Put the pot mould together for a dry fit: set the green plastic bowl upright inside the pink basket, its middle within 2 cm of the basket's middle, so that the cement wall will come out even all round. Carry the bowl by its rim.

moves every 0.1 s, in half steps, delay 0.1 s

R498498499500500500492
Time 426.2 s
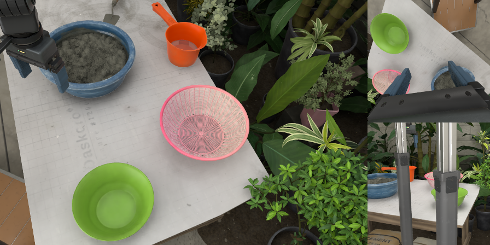C556 R433645374500600501407499537094e400600455

R500514489499500497500
R502540475497502492480
R506564461492506483500
R509580454488508477468
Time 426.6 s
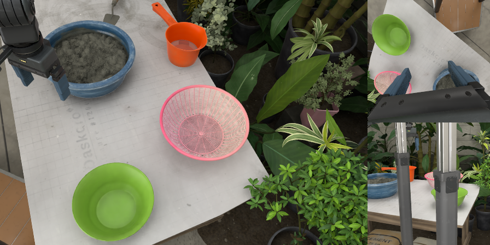C556 R434651370504600499408504538092e401604454

R510588450486508472500
R511590448485508470472e492576499
R513586449483510469500
R515586450484510467484
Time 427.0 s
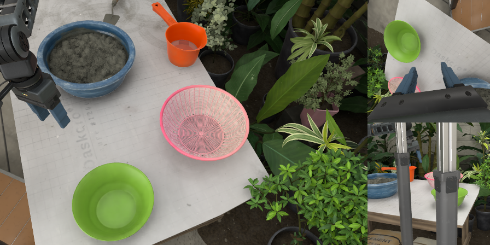C556 R437671360523596488413526542056e400619453

R516584452484510467500e469594496
R516586452485510470500e466592494
R516584457488508473500e467586490
R517578464490506478500e469578487
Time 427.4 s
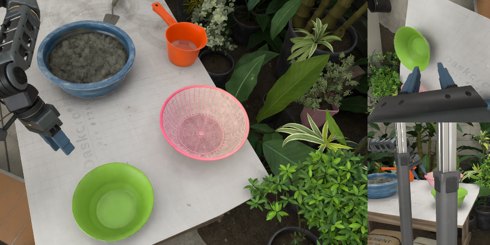C556 R441690349542587474425550544044e395639452

R518566473491504485500e475560487
R517556479495502491500e485544485
R512538488e494526489
R504514495
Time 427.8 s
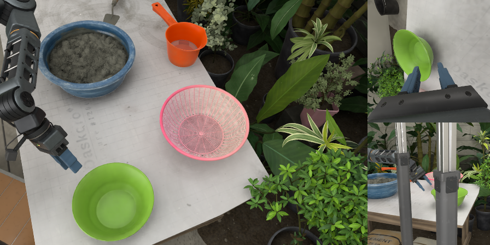C556 R445705344550581469431558543044e391652448

hold
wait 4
R499496497
hold
hold
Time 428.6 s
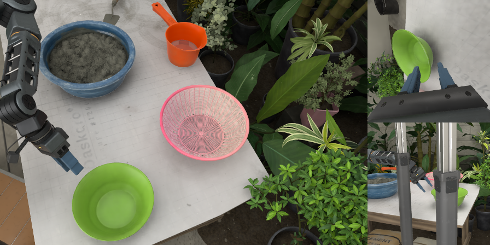C556 R445705344550581469431559543044e390654447

R501500498500500500495
R510516491
R520532483500500500492
R524540480e510520476
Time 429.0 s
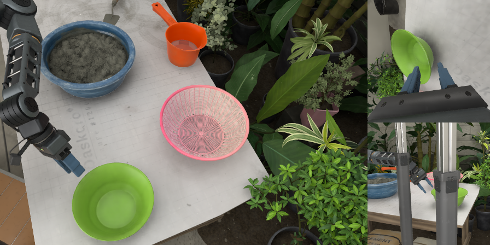C556 R447708342550581469431559543044e391655447

R525538482e509516478
R521532485e506514481
R515524489e504512484
R508514492501500498500e501508492
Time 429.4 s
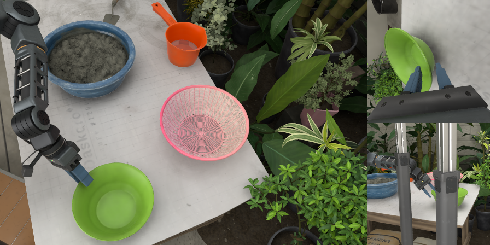C556 R452716339550581469431559543036e393658441

Re501504498
hold
R498496499500500500464
hold
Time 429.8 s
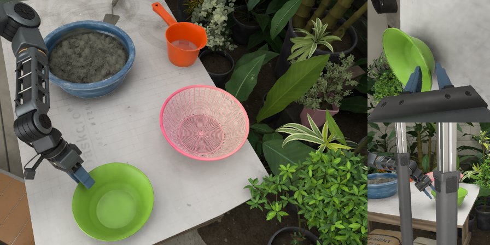C556 R453718338550581469431559543036e393660440

hold
hold
hold
hold
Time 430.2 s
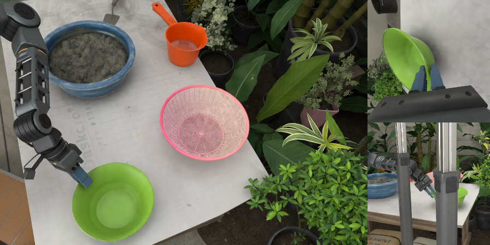C556 R453718338550581469431559543011e393660440

hold
hold
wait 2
R500474500
R500446500e512474507
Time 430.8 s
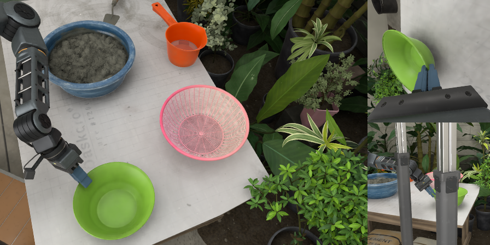C556 R453718338550581469432559543006e393660440

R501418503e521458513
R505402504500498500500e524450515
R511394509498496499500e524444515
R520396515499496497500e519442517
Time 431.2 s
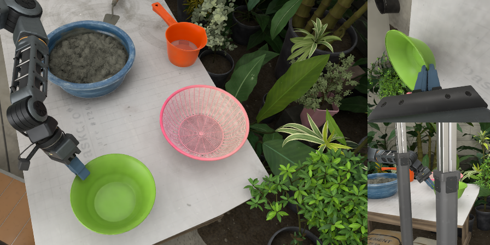C556 R453702339550581470431558542006e397652442

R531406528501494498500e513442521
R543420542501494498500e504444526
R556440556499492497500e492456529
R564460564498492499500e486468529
